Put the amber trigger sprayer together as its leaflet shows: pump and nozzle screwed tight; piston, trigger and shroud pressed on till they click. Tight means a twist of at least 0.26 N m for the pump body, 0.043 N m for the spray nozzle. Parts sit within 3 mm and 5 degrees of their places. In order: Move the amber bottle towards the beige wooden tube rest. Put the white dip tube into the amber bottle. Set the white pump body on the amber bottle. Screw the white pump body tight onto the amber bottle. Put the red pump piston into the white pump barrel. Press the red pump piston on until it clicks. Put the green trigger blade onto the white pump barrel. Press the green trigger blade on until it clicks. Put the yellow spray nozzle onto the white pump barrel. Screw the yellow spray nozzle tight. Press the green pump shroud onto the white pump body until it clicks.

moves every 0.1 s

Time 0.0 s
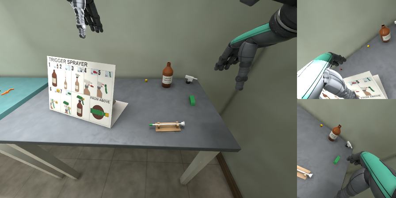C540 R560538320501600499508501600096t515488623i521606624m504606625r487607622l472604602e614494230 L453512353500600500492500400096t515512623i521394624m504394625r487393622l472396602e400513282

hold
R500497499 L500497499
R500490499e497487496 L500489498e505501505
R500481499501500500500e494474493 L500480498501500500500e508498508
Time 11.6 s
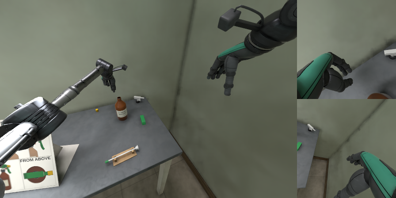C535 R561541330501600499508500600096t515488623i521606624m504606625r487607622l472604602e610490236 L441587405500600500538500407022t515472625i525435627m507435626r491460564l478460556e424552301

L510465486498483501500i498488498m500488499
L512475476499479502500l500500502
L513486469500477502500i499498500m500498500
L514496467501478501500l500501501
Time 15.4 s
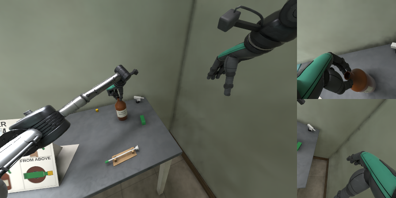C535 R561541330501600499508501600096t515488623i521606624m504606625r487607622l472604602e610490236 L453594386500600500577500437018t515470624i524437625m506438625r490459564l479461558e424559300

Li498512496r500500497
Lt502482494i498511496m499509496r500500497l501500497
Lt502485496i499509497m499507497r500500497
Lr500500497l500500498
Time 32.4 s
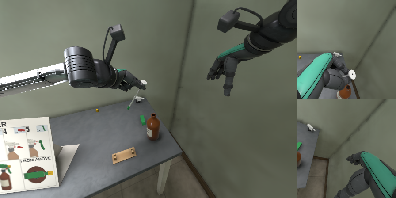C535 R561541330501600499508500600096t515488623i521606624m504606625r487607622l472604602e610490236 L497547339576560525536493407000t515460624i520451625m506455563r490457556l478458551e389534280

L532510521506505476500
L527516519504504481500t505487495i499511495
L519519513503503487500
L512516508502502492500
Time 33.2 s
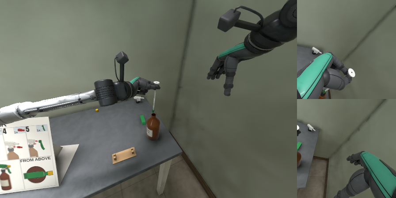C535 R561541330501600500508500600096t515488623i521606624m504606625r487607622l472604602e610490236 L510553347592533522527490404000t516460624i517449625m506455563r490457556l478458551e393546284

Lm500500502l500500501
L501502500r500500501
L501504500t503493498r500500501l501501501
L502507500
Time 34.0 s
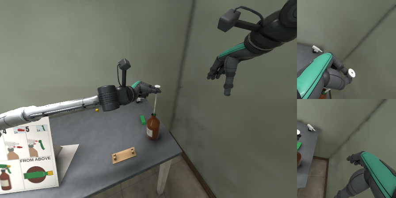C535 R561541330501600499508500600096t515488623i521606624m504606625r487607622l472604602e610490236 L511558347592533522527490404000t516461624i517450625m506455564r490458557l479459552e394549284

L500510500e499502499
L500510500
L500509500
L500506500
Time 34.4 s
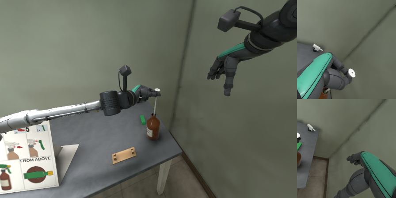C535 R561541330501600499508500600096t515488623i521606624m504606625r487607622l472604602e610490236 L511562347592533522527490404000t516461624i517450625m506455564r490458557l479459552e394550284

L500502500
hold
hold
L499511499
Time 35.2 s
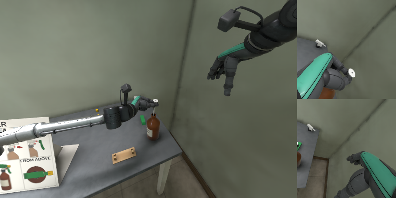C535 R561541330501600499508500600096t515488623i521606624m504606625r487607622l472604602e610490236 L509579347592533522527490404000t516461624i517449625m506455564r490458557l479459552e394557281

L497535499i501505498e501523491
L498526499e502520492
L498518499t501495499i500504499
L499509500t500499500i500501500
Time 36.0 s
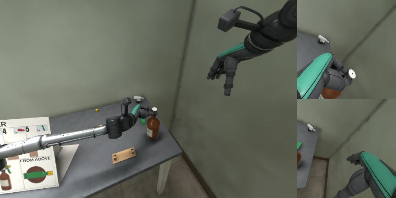C535 R561541330501600499508500600096t515488623i521606624m504606625r487607622l472604602e610490236 L509589347592533522527490404000t516464624i517450625m506455564r490458557l479459552e394565278

Lt501505500i499489501m500500502r500501501l500500501
Lt500512500i498478500m500501505r500500503l500501502
Lt499516500i498479498m500501507r500500504l501503503
Lt499510500i498489499r500500504l501502503
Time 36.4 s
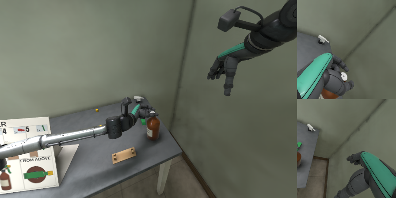C535 R561541330501600499508500600096t515488623i521606624m504606625r487607622l472604602e610490236 L509589347592533522527490404020t515477624i516429625m506456571r490458561l479461555e394565278

Lt499503500i499497500m500501503l501501503
Lt500499500m500500502r500500502l500500502
Li500501500m500500502r499500502l500500502
hold
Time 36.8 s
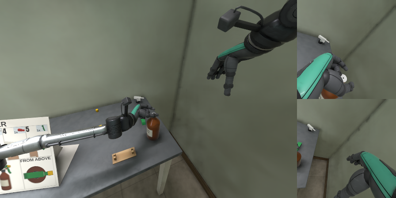C535 R561541330501600499508500600096t515488623i521606624m504606625r487607622l472604602e610490236 L509589347592533522527490404021t515478624i515428625m506457573r490458564l479462558e394565278

Lr500501501
Lr500501501l500499501
hold
Lr500501501
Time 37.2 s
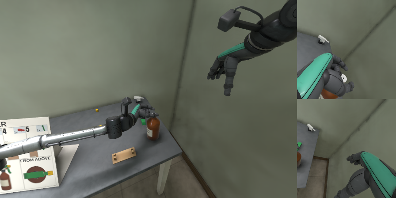C535 R561541330501600499508500600096t515488623i521606624m504606625r487607622l472604602e610490236 L509589347592533522527490404020t515478624i515428625m506457574r490459565l479461559e394565278

hold
hold
L500500500
hold
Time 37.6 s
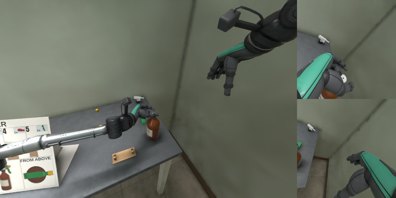C535 R561541330501600499508500600096t515488623i521606624m504606625r487607622l472604602e610490236 L509589347592533522527490404020t515478624i515428625m506457574r490460566l479461559e394565278

hold
hold
L495492498
L489482497
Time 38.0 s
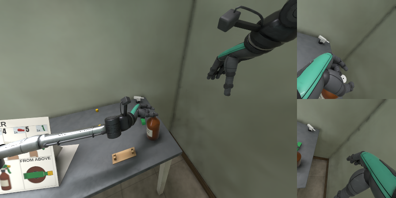C535 R561541330501600499508501600096t515488623i521606624m504606625r487607622l472604602e610490236 L507587346592533522527490404020t515478624i515428625m506457574r490460566l479461559e394564278

L480470496
L474462495
L467457497
L462457501
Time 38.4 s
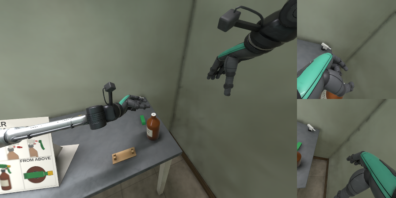C535 R561541330501600499508501600096t515488623i521606624m504606625r487607622l472604602e610490236 L496572345592533523527490404020t515478624i515428625m506457574r490460566l479461559e385554272

L459459506
L460463508
L466468509
L472474508
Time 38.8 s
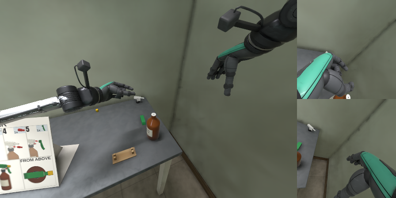C535 R561541330501600499508500600096t515488623i521606624m504606625r487607622l472604602e610490236 L481557348592533523527490404020t515478624i515428625m506457574r490460566l479461559e378544261

L480482506
L486488504
L493494502
hold
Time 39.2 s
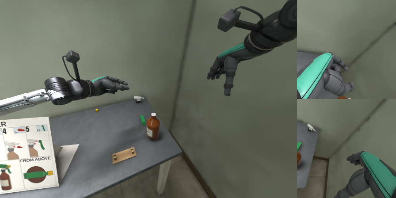C535 R561541330501600499508500600096t515488623i521606624m504606625r487607622l472604602e610490236 L476553350592533522527490404020t515478624i515428625m506457574r490460566l479461559e376541257

hold
hold
hold
B501502504
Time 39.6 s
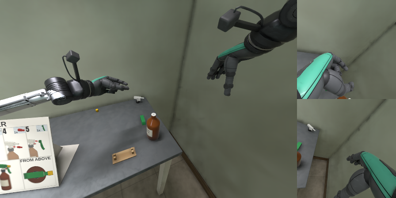C535 R561541330501600499508500600096t515488623i521606624m504606625r487607622l472604602e610490236 L476553350592533522527490404020t515478624i515428625m506457574r490460566l479461559e376541257

B502506512
B503511523
B505516534
B507520544
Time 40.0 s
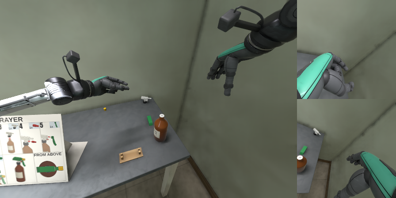C535 R561541330500600500508500600096t515488623i521606624m504606625r487607622l472604602e610490234 L476553350592533522527490404020t515478624i515428625m506457574r490460566l479461559e377541259

B508525553
B508529562
B509533569
B510535575
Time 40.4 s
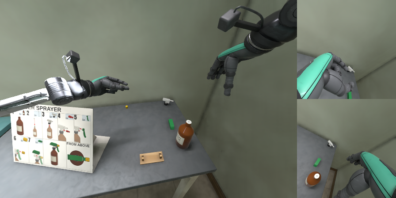C535 R561541330500600499508501600096t515488623i521606624m504606625r487607622l472604602e611490232 L476553350592533522527490404020t515478624i515428625m506457574r490460566l479461559e378541260

B511537580
B511539583
B511540585
B511541585
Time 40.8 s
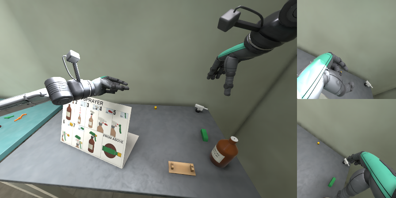C535 R561541330501600499508501600096t515488623i521606624m504606625r487607622l472604602e612490231 L476553350592533522527490404020t515478624i515428625m506457574r490460566l479461559e379541260

B511540584
B511538581
B510536577
B510534572
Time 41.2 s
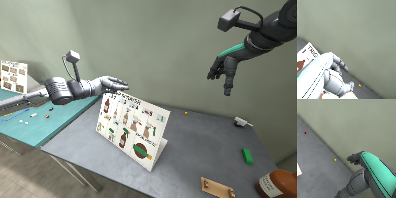C535 R561541330501600499508501600096t515488623i521606624m504606625r487607622l472604602e612490232 L476553350592533522527490404020t515478624i515428625m506457574r490460566l479461559e379541259

B509531565
B508526557
B507522548
B506518538
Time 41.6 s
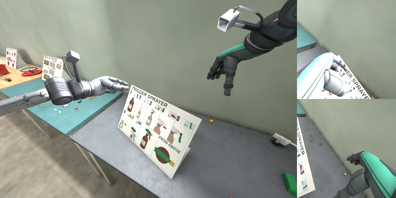C535 R561541330501600499508501600096t515488623i521606624m504606625r487607622l472604602e611490234 L476553350592533522527490404020t515478624i515428625m506457574r490460566l479461559e378541258

B504513528
B502508517
hold
hold
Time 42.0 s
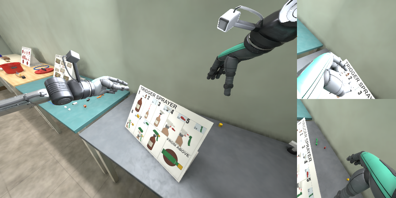C535 R561541330501600499508501600096t515488623i521606624m504606625r487607622l472604602e610490236 L476553350592533522527490404020t515478624i515428625m506457574r490460566l479461559e377541257

hold
hold
hold
hold
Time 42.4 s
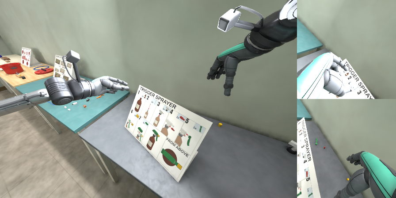C535 R561541330501600499508501600096t515488623i521606624m504606625r487607622l472604602e610490236 L476553350592533522527490404020t515478624i515428625m506457574r490460566l479461559e376541257

hold
hold
hold
R502499500
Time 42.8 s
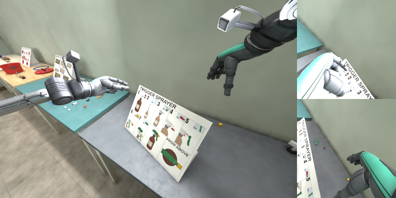C535 R561541330501600499508500600096t515488623i521606624m504606625r487607622l472604602e610490236 L476553350592533522527490404020t515478624i515428625m506457574r490460566l479461559e376541257

R508498500501501500500
R518495499501502500500
R529492497502504500500
R539492495502505501500e515516480
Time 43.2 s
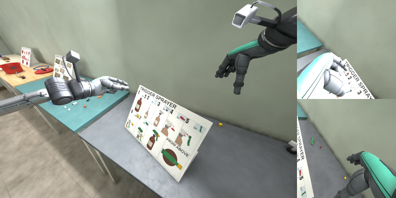C535 R570539329500600502512498599096t515488623i521606624m504606625r487607622l472604602e613493233 L476553350592533522527490404020t515478624i515428625m506457574r490460566l479461559e376541257

R546493493503505501500e517522477
R550496491502504502500e520529477
R549501489502503502500e521537479
R545508489501501503500e520542483
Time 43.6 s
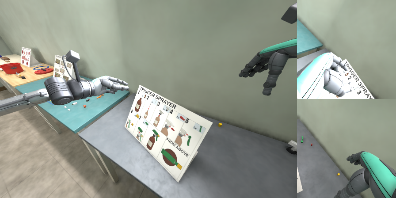C535 R589538325497600505517495598096t515488623i521606624m504606625r487607622l472604602e621505223 L476553350592533522527490404020t515478624i515428625m506457574r490460566l479461559e376541257

R537516491499499504500
R526521494499496504500
R513525498498492503500e512551508
R499526504498488502500e508549517
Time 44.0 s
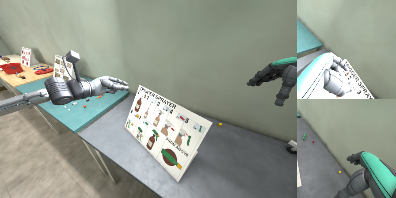C535 R598547323490599503509498600096t515488623i521606624m504606625r487607622l472604602e628527222 L476553350592533522527490404020t515478624i515428625m506457574r490460566l479461559e376541257

R488525508498486501500e503545524 Le499500500
R477522511499483500500e500542529
R468515513500482498500e496534534
R463512514500481496500e493527538
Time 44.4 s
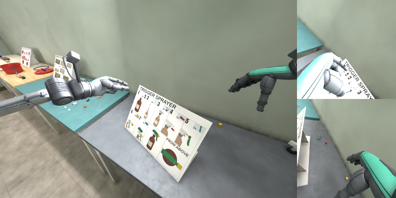C535 R588555328491600499486499599096t515488623i521606624m504606625r487607622l472604602e628543233 L476553350592533522527490404020t515478624i515428625m506457574r490460566l479461559e376541257

R462507513500482495500e491520537
R464504511501484495500e490514533
R469501508501486495500e491508527
R476500506501489496500e492504522
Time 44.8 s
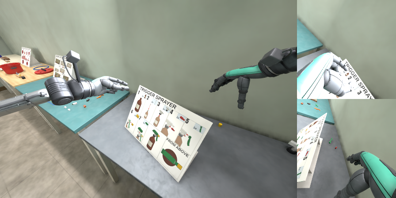C535 R574557332499600499464501593096t515488623i521606624m504606625r487607622l472604602e624550247 L476553350592533522527490404020t515478624i515428625m506457574r490460566l479461559e376541257

R484499504501492497500e494502515
R491499502e497501507
hold
hold
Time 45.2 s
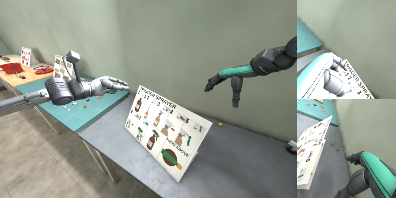C535 R571557333500600499459501591096t515488623i521606624m504606625r487607622l472604602e623550252 L476553350592533522527490404020t515478624i515428625m506457574r490460566l479461559e376541257

hold
R510503502499504499500t500504501i500496501m500496500r500496500l500497502
R521508504499508499500t500510501i500490501m500490500r500490500l500493504
R536515505498514498500t500511501i500488501m500488500r500488500l500491504
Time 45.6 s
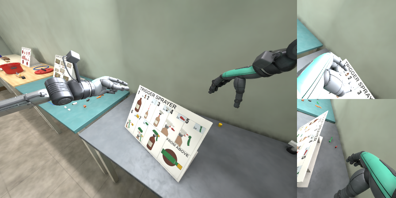C535 R577559334501600498466502594088t515495624i521597626m504599625r488599622l472599605e623550250 L476553350592533522527490404020t515478624i515428625m506457574r490460566l479461559e376541257

R547519506497519498500t500512500i500488500m500488500r500488500l501491504
R556524506495523498500t500512500i500489500m500488500r500488500l501492503
R560526505493525498500t500512500i500489500m500488500r500488500l500491502
R561528503492525498500t500513500i500489500m500488500r500488500l500488501
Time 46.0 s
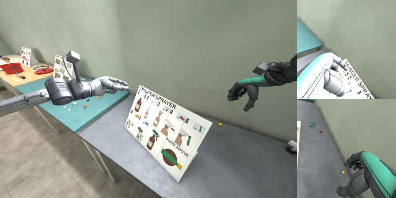C535 R600569336502599489498511599057t515510624i521583626m504583625r488583622l473586609e626548243 L476553350592533522527490404020t515478624i515428625m506457574r490460566l479461559e376541257

R561529501492525498500t500511500i500489500m500488500r500488500l500487500
R561530497492525499500t500499500i500499500m500499500r500494500l500494500
R561530494492525499500t500509499i500495499m500497499r500496500l500495500
R560530491492525499500t500501500i500497500m500497500r500498500l500498500
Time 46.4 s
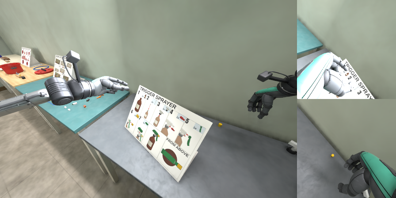C535 R625581334497598478533522592041t515519624i521575625m504576625r488574622l473576609e627548240 L476553350592533522527490404020t515478624i515428625m506457574r490460566l479461559e376541257

R560530490492524499500t500504500i500496500m500495500l500498500
R561529488494523498500t500508499i500496500m500498500
R561528487496522497500t502522495i500489498m500495499
R561525486500521495500t500502500i500498500m500499500
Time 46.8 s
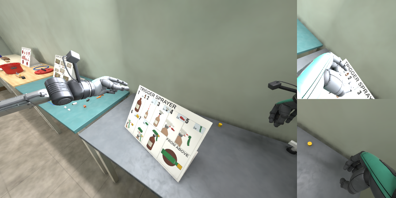C535 R649593328491596473561527575020t516533622i521566624m504571625r488573622l472575609e626549239 L476553350592533522527490404020t515478624i515428625m506457574r490460566l479461559e376541257

R561523486503520494500t499492501i500504500
R562521486506519493500i500506501
R562520487508518493500t500494501e501497493
R561518488511517493500
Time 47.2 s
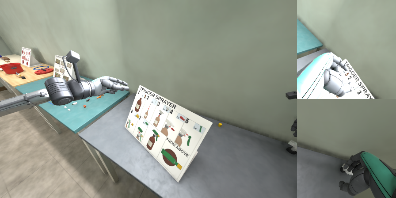C535 R675601323494598483580515558035t515521624i521572625m504572625r488573622l472575609e627549237 L476553350592533522527490404020t515478624i515428625m506457574r490460566l479461559e376541257

R557517489512515493500
R547519491511512494500
R535520494509509495500
R520519497506505496500
